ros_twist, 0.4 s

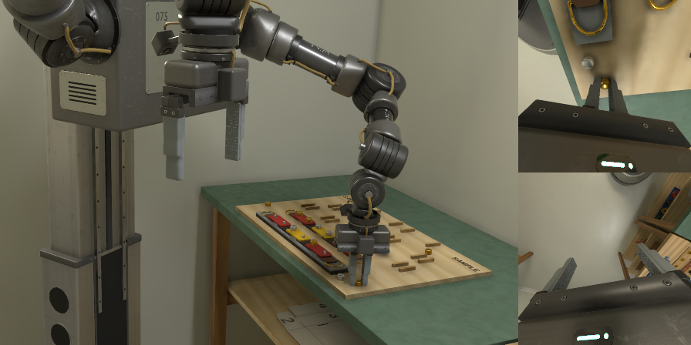R 485 -407 425, 0 0 -100, 0 100 0, 110. L 454 221 26, 0 0 -100, 82 58 0, 16. Base. Camera 941 -1050 627, -49 83 -27, 85 52 5

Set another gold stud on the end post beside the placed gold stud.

right_twist: {linear: {x: 0.000, y: 0.000, z: 0.000}, angular: {x: 0.00, y: 0.00, z: 0.00}}
right_gripper: {position: 0.110}
left_twist: {linear: {x: -0.031, y: 0.019, z: 0.124}, angular: {x: 0.00, y: 0.00, z: 0.00}}
left_gripper: {position: 0.000}
cmd_vel: {linear: {x: 0.000, y: 0.000}, angular: {z: 0.000}}
